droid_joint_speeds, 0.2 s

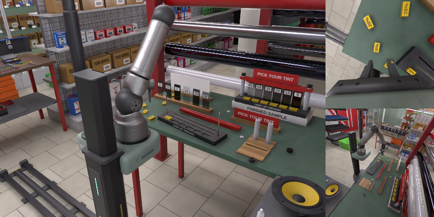R joints 13 32 56 128 -43 41 37, 364 218 98, 1 0 -100, 59 -81 0, 40. Torso joints 565. Base. Camera -654 -767 715, 69 58 -43, 63 -78 -4

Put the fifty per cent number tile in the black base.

[-0.69, 0.34, -0.61, -0.33, -0.11, -0.10, 1.00, 0.64, 0.000, 0.000, 0.000, 0.00]
